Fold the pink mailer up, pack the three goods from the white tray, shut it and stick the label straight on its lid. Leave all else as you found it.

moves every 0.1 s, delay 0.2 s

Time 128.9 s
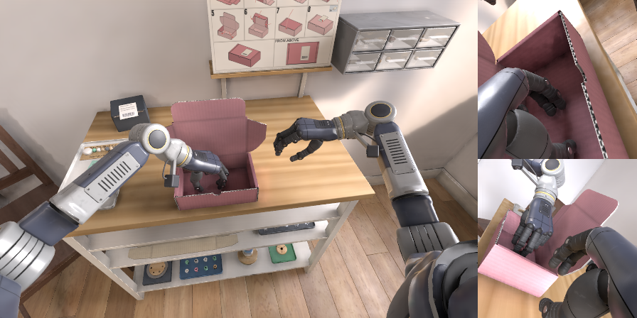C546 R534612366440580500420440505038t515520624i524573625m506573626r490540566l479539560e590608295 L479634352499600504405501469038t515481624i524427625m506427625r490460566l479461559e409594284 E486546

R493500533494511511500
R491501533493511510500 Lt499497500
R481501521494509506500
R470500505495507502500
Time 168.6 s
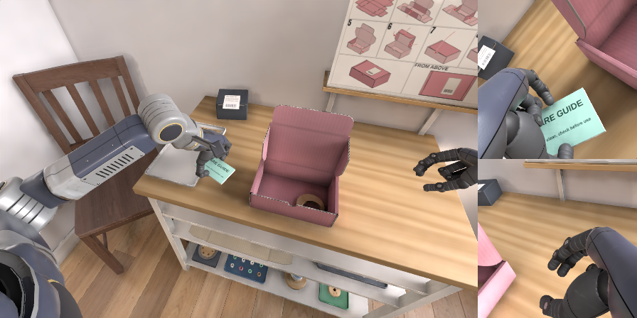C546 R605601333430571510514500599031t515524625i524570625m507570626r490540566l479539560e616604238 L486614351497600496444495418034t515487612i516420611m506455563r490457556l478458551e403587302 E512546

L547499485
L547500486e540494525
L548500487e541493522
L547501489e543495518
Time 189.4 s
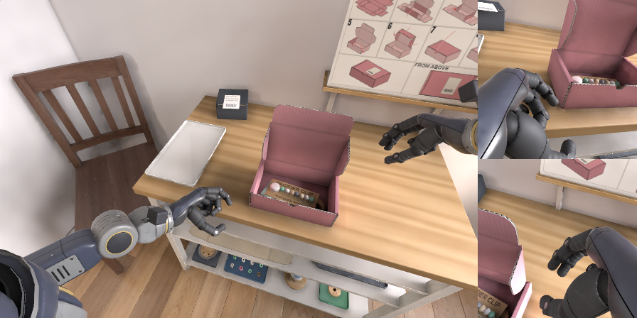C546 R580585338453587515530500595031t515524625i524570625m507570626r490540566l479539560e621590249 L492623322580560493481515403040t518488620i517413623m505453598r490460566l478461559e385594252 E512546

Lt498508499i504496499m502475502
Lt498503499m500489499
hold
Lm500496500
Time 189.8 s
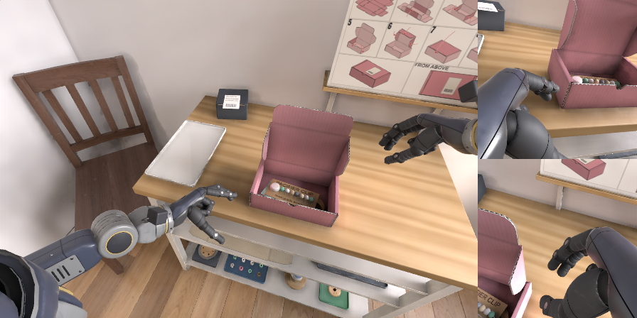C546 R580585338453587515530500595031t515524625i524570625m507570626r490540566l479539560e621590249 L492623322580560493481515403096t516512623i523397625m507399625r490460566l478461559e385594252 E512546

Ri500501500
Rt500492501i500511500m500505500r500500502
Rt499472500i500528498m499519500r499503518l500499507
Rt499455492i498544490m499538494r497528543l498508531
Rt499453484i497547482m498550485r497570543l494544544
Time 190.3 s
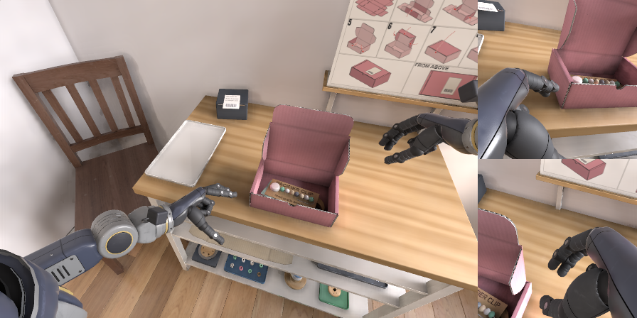C546 R580585338453587515530500595035t515522625i524573625m507571626r490540566l479539560e621590249 L492623322580560493481515403096t515512623i524396625m506394625r490460566l478461559e385594252 E512546

Rt499468485i497531485m498537486r498581520l489580520
Rt500484488i499516490r501558498l490574495
Rt501494493m499509494l496540482
Rt501497496r500512494l501512489
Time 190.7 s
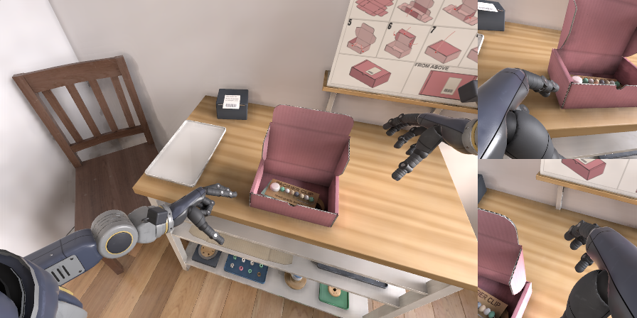C546 R580585338453587515530500595096t514470613i521625611m505621614r487601616l472581606e621590249 L492623322580560493481515403096t515512623i524396625m506394625r490460566l478461559e385594252 E512546

Rl502506493
Rl501503496
Rl500502498
Rl500501499
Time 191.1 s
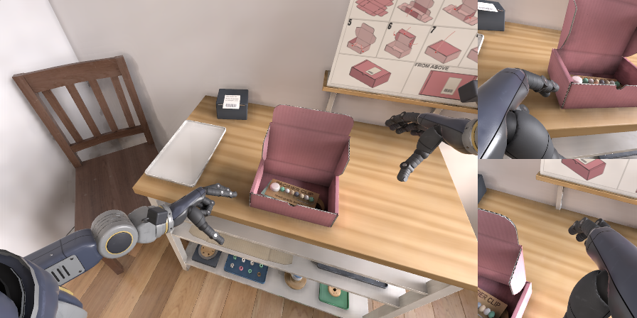C546 R580585338453587515530500595096t515464607i521630607m504630608r488630606l469623586e621590249 L492623322580560493481515403096t515512623i524396625m506394625r490460566l478461559e385594252 E512546

hold
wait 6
R486496505496499494500 L507503498t500496501i500502500m500502500
R472494510491498487500 L513506497t500484502i500510501m500510500
R466493513489497484500 L514506498t500483501i500511500m500512500
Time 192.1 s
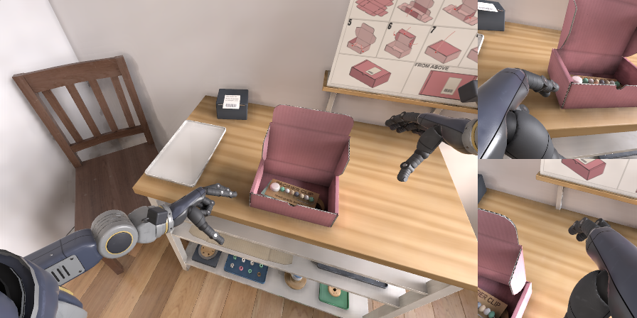C546 R580585338453587515530500595096t515464606i521630607m504630608r487631605l469625583e621590249 L492623322580560493481515403096t515512623i524396625m506394625r490460566l478461559e385594252 E512546

R465493513490497485500 L514506498m500512500e514521499
R461493513492498488500 L514507497500499500500t500496500i500507499m500510500e512516502
R455494514493498491500 L515507496t500499500i500504500m500505500e510514504
R451496515494499496500 L515506497t500498500i500501500m500499500e511513505
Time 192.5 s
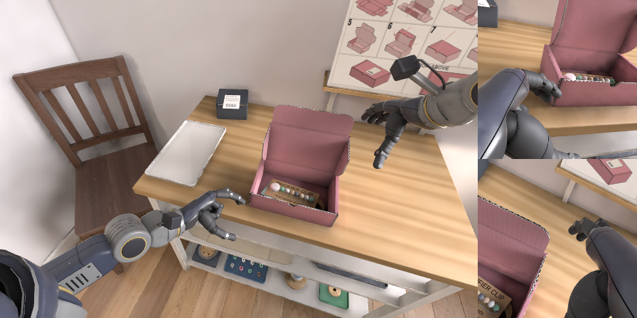C546 R567583343472596500527508596096t515464606i521630607m504630608r487631605l469625583e619573267 L499626321580560493481515403074t515495624i523408626m506406625r490460566l478461559e391605250 E512546

R450497515496499500500 L515506497t500499500i500501500m500502500e511512505
R450496515497499501500 L515507496e510512505
R451497513497500501500 L514506497m500503500e510511505
R453499505497500501500 L510503503e507507509
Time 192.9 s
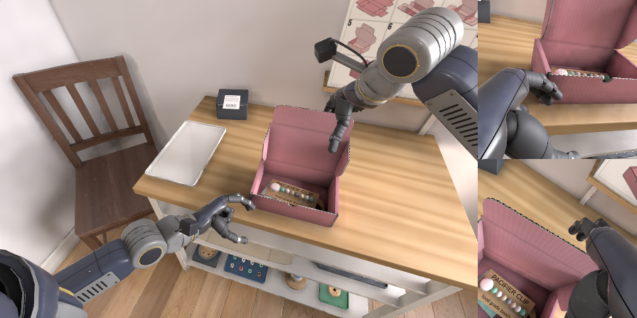C546 R546581350479597490526515595096t515464606i521630607m504630608r487631605l469625583e606562286 L506630320580560494482515403068t515494624i523411625m506409625r490460566l478461559e396611252 E512546

R458501494497499501500 L507501507e504504513
R471500477497499502500 L504500505e502502509
R483499462495499503500e501499500 Le501501503
R489503456494499503500e508493495
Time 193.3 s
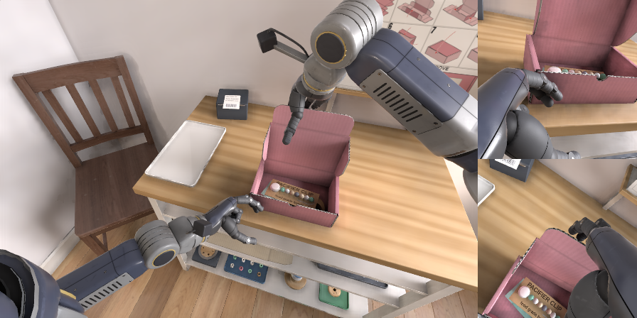C546 R525581352479596484525521595096t515464606i521630607m504630608r487631605l469625583e591558296 L510632321580560494481515403066t515494624i523412625m506412625r490460566l478461559e399614256 E512546

R490508457494499502500e511489493
R490515461493498502500e509494494
R491522465493498502500e507505496 Lm500499500
R492528472493499502500e505515498
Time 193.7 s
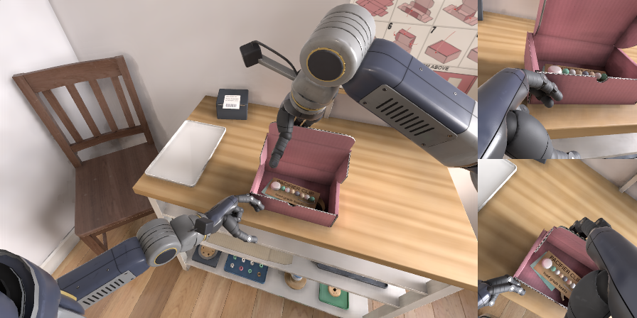C546 R518583332475594476522530593096t515464606i521630607m504631607r487631605l469625583e595555294 L511632322580560494482515403066t515494624i523412625m506413625r490460566l478461559e399614257 E512546

R494529479494499502500i500499501 Lm500498500
R497519488
R500507495m499497502 Lm501498500
hold
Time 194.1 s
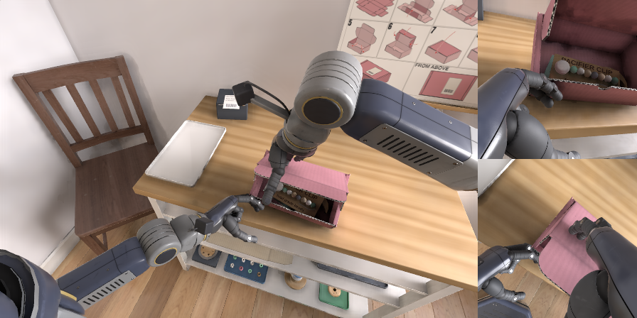C546 R515593322474591468520537591096t515464606i521630607m505632607r487631605l469625583e596560294 L511632322580560494482515403066t515494624i523412625m506413625r490460566l478461559e400614256 E512546

hold
R503504506m498496503
R506508513
R508510516498500500500i500500499 L500499499500500500500
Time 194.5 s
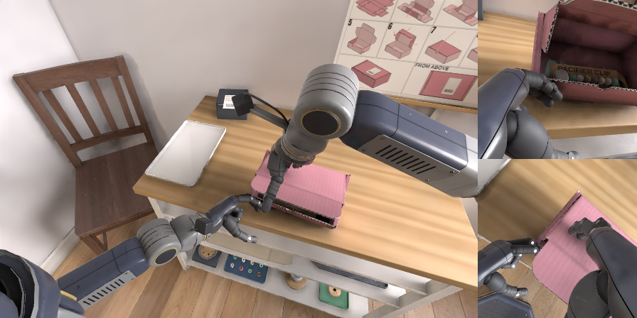C546 R515595320474591468520538590096t515464606i521630607m505632607r487631605l469625583e596561293 L511632322580560494482515403067t515494624i523412625m506412625r490460566l478461559e400614256 E512546

R509511516497500501500 Lm500501500
R507512513 L500500499
R506514510498500501500 L497499500500500501500
R504515506e502506498 L481491507499499507500
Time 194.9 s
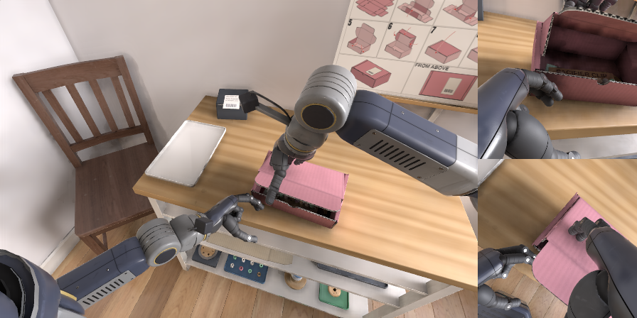C546 R518599327474590466519540590096t515464606i521629607m504630609r487631605l469625583e597564293 L511631322580560494482515403067t515494624i523412625m507411625r490460566l478461559e400614256 E512546

R502516504m500499500 L466483516497498514500
R500517499 L467480522496498517500
R498517496 L477481527495499517500e489468548
R499513495m500501500 L491484536494502513500e497465558
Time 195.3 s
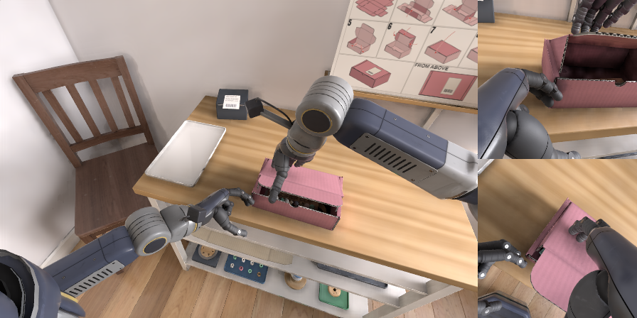C546 R520606331473589464519541589096t515464606i521629607m503629609r487631605l469625583e598567292 L502628326573568494482510402067t515494624i523412625m507412625r490460566l478461559e394607261 E512546

Rm500502500 L503488544494505508500e506464560
R501492502502501499500 L511492549494509502500
R503479507505501499500m500502500 L516495550494511498500
R505474511506501499500 L518496550494511497500
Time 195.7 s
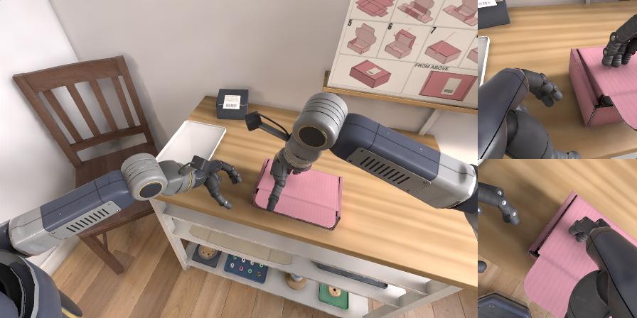C546 R519611330473590464519541589096t515464606i521629607m504628609r487631605l469625583e598570291 L496622341558580485478497402067t515494624i523412625m507412625r490460566l478461559e392592285 E512546

R507476514506501498500 L518497549494512496500
R506479515504503499500e497485503 L516498546494512496500
R504481515502504500500e496485503 L515499543494511496500
R503482522502505502500 L514499534495512495500
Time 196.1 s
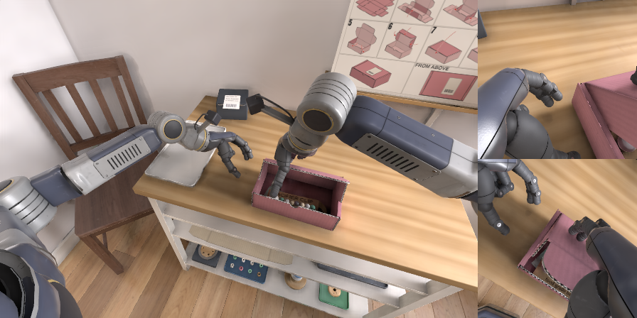C546 R521602335475593473522533592096t515464606i521629607m504630609r487631605l469625583e598565292 L503620363556576466460489409067t515494624i523412625m507412625r490460566l478461559e406587304 E512546

R504483532502505504500 L513500521496513494500
R505484536502505506500 L510501513496514493500
R504485536502505506500 L508501508496514492500
R503489527502504505500 L507501503497510494500
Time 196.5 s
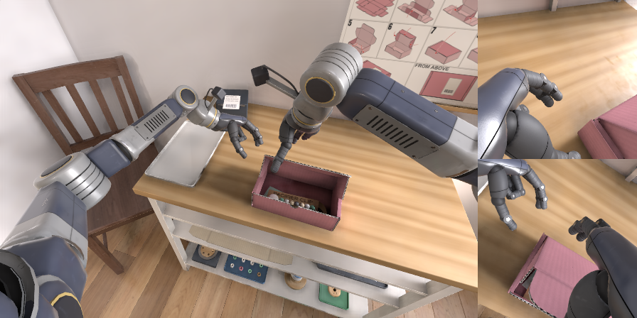C546 R523594346471593477527531591096t515464606i521629607m504630609r487631605l469625583e595560294 L510619377553567449442485420067t515494624i523412625m507412625r490460566l478461559e426586317 E512546

R501495511 L503500500
R500498501
L499499498500500500500
hold
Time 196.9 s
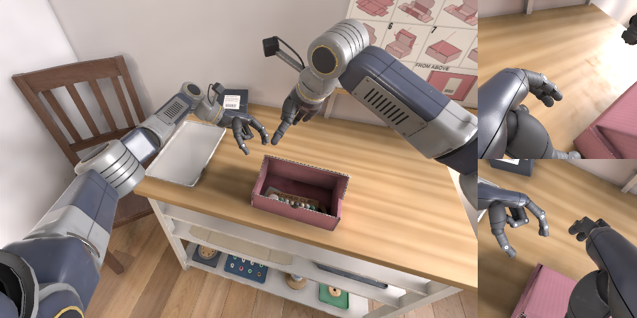C547 R523589358463591481530531590096t515464606i521629607m504630609r487631605l469625583e592560295 L513619379550560438429487431067t515494624i523412625m507412625r490460566l478461559e439583321 E512546

R501500499 L500500499
hold
hold
hold
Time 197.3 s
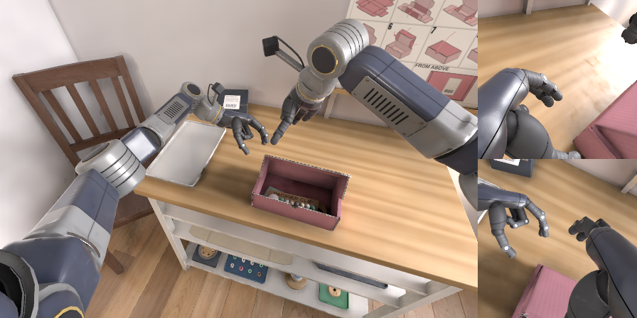C547 R524589358463591481530531590096t515464606i521629607m504630609r487631605l469625583e592560295 L513619380550560438429487431067t515494624i523412625m507412625r490460566l478461559e440583322 E512546

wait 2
R499501496499499500500 L502500487500497500500
R498503493498499501500e501500500 L504500474500495500500
R497503492498498501500 L504499469500495500500
R497503492497497501500 L511498472500496500500e478512488
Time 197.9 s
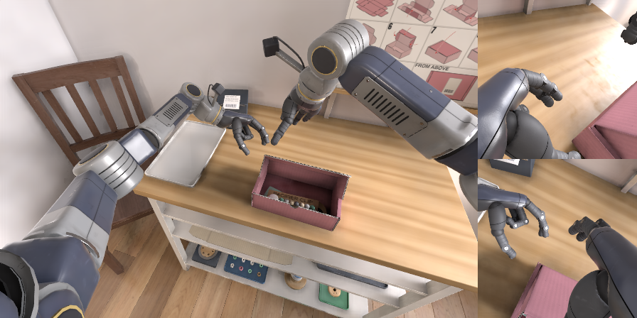C547 R523590357463591480530532590096t515464606i521629607m504630609r487631605l469625583e592560295 L513620378551560438430487430067t515494624i523412625m507412625r490460566l478461559e436585320 E512546

R497505491496497502500 L522500477e493506496
R497506490496497502500 L521503482
R497505490496496501500 L510506485
R495505489496496501500 L500506488
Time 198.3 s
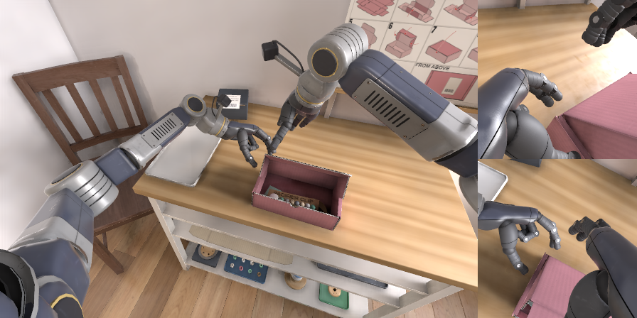C546 R522591354462589474525537590096t515464606i521629607m504630609r487631605l469625583e593561295 L519619366554560442435487426067t515494624i523412625m507412625r490460566l478461559e426591315 E512546

R494506488496497502500
R496508490499498501500 L500501497501500500500
R499511493505500498500e506504496 L501501498t497501500
R500514495508502497500e509503494 Lt496501500
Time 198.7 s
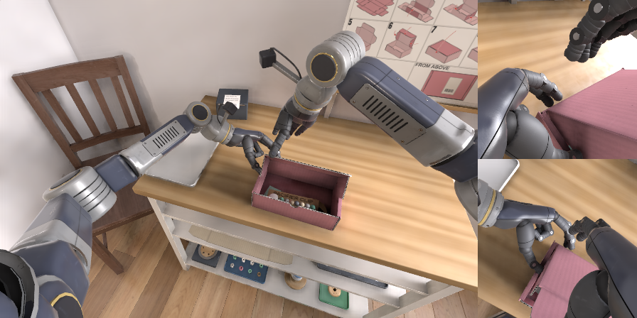C546 R520594349462586467520543588096t515464606i521629607m504630609r487631605l469625583e593564295 L521621362555560441435487426066t518493624i523412625m507412625r490460566l478461559e425593313 E512546

R500514495509503497500
R501513496509503497500m500500499 Lt495501500
R502512499507503497500
R502513501507503497500
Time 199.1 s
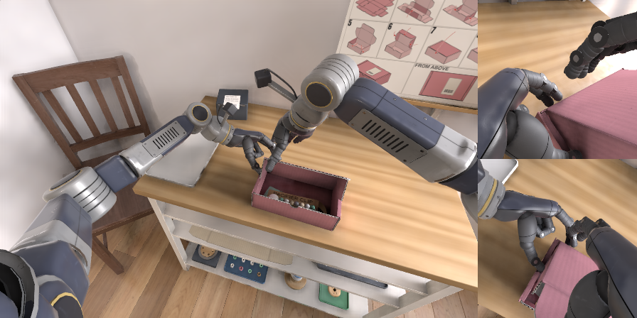C546 R519600347464590477523533592096t515464606i521629607m504630609r487631605l469625583e596566293 L521621362555560442435487425066t517493625i523412625m507412625r490460566l478461559e424593313 E512546

R503514503508502497500 Lt495502499
R503511502506502498500 Lt497500500m500501500
R501504499503501499500 Lt498493500i500503500m499502500r500500499l501500499
Lt499492500r500499497l501500498
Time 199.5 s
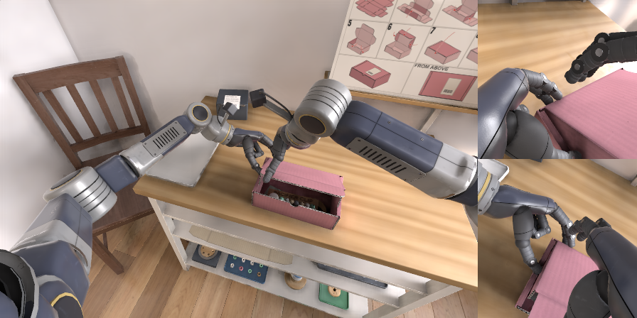C546 R520605347468594488527521594096t516463606i521629607m504630608r487631605l469625583e598568292 L521621362555560442435487425068t516494625i524411625m507411625r490460566l478461559e425593314 E512546

Lt499492500i500504500m500503500r500500497l501500497
Lt499492500m500504500r500500497
Lr500500497l500500497
Rt499500500 Lt498494500
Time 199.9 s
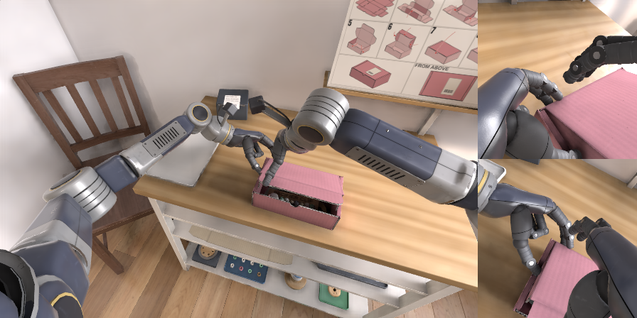C546 R520606347468594491528519594096t516463606i521629607m504630608r487631605l469625583e598569291 L521621362555560442435487425065t517493625i524412625m506411625r490460563l479461558e425593314 E512546

Lt497496500m500502500r500499498l500499498
R501500499502500499500 Lt497497500i500502500m500501500l500499500
R504504501507502495500 Lt497498500i500501500r500499501
R507509501513505492500 Lr500500502l500500502
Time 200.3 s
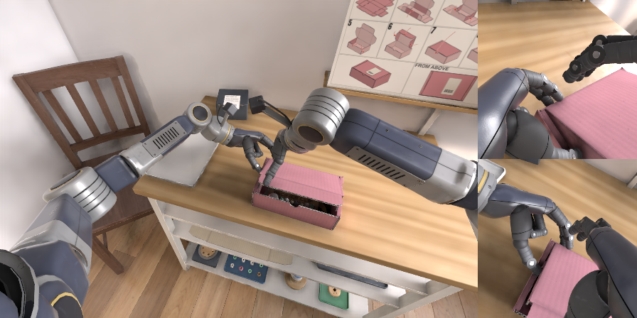C546 R520606347468594491528519594096t515463606i521629607m504630608r487631605l469625583e598569291 L521621362555560442435487425063t518492625i524414625m506413626r490460560l479461555e425593313 E512546

R506515496516505492500e503501498 Lr500500503
R504519491516504493500 Lt497499500l501501502
R502521490516504494500t499501500 Lr500500502
R501521490516505494500t498501501 Ll501500501
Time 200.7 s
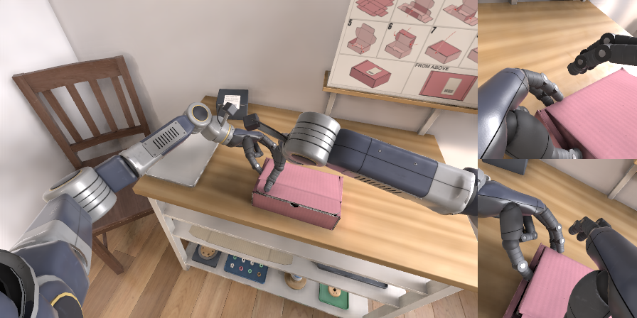C546 R523610348477597509534500594096t515463606i521629607m504630608r487631605l469625583e599568291 L521621362555560442435487425063t518492625i524414625m506413626r490459562l478460556e425593313 E512546

R501519492516504494500 Ll500500501
R501515496515503494500e491510504 Li499500500m500500499r500500501
R503510499514504495500e490506505 Ll500500501
R504507502515504495500
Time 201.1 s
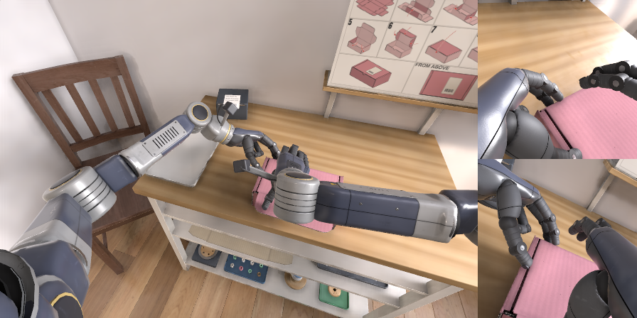C546 R524619345488593533539474588096t515463606i521629607m504630608r487631605l469625583e597574291 L521621362555560442435487425063t518492625i524414625m506413626r490459564l479461558e425593313 E512546

R504503505514503494500
R504499506512503495500
R504499505508503496500
R503501504t499502502 Li500501500
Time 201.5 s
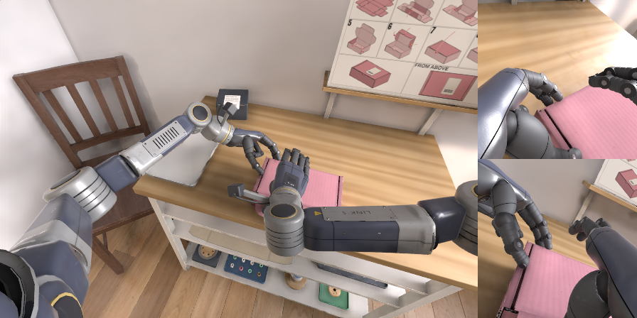C546 R525621346496585552541454579096t515463605i521629607m504630608r487631605l469625583e593577293 L521621362555560442435487425064t517491625i524413625m506412625r490459565l479461558e425593314 E512546

R503502503503501499500 Lm500502501
hold
Rt499503503
R503500504
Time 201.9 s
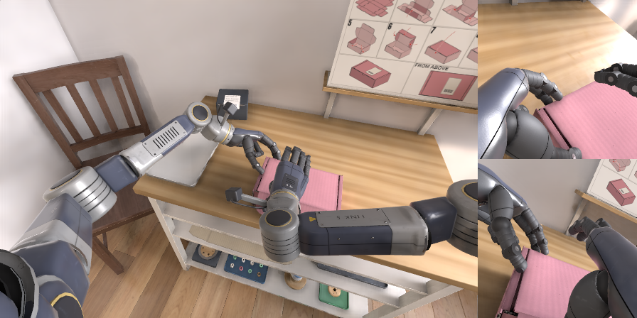C546 R526620347498582557541449575096t515463605i521629607m504630608r487631605l469625583e592577294 L521621363555560442435487425064t517491625i524412625m506411625r490459565l479461558e425593314 E512546

R503491505502501498500e498492503
R504482507503502498500
R505477508t499503503
R505476509502501499500
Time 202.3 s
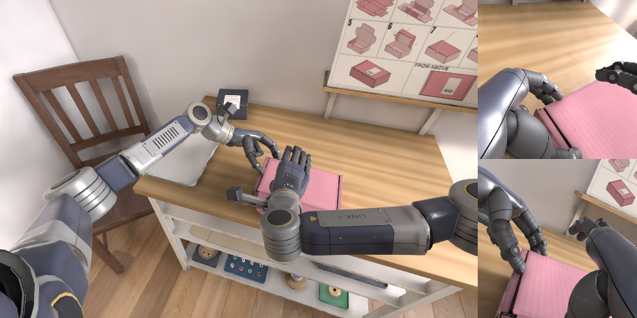C546 R526618347498582557541448575096t515463605i521629607m504630608r487631605l469625583e592576294 L521621363555560442435487425064t518491625i524412625m506411625r490459565l479461558e425593314 E512546

R505476511502500499500e503486500
R505478512502500499500t500502502e503486500
R506479513503501499500t500501501e503488500
R506482514503501499500t501498498
